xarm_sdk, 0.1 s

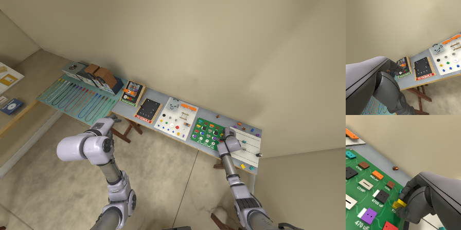R 437 -426 42, 8 -3 -100, 87 -48 8, 19, tips 14 30 124, 22 64 125, 5 63 125, -12 42 60, -27 38 55. L 428 265 373, 7 6 -100, -99 15 -5, 96, tips 15 12 123, 26 -105 124, 5 -106 125, -16 -106 122, -40 -102 103. Base. Head -6 64. Camera 221 -6 930, 43 -4 -90, -10 -100 0
right.set_servo_cartesian([436.9, -425.7, 42.0, 175.3, -0.4, 61.0])
right.set_gripper_position(166)
right.move_thumb(14.5, 29.8, 124.0)
right.move_index(22.0, 63.8, 125.2)
right.move_middle(5.0, 63.2, 125.2)
right.move_ring(-11.6, 42.2, 60.0)
right.move_little(-27.2, 37.9, 55.2)
left.set_servo_cartesian([427.5, 264.6, 373.3, -176.8, 4.1, -98.6])
left.set_gripper_position(850)
left.move_thumb(15.0, 12.2, 123.0)
left.move_index(25.9, -105.4, 124.4)
left.move_middle(5.0, -106.2, 125.3)
left.move_ring(-16.1, -106.3, 121.7)
left.move_little(-39.7, -101.9, 103.2)
base.move(0.0, 0.0, 0.0)
head.move(-5.7, 64.3)

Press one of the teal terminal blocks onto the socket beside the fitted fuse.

right.set_servo_cartesian([436.9, -425.7, 48.0, 175.3, -0.4, 61.0])
right.set_gripper_position(160)
right.move_thumb(15.3, 30.2, 124.2)
right.move_index(21.6, 63.1, 124.9)
right.move_middle(5.0, 62.2, 125.2)
right.move_ring(-11.6, 41.2, 65.0)
right.move_little(-27.2, 37.9, 59.2)
left.move_thumb(15.0, 11.9, 123.1)
left.move_little(-39.5, -102.2, 103.5)
base.move(0.1, 0.1, 0.0)
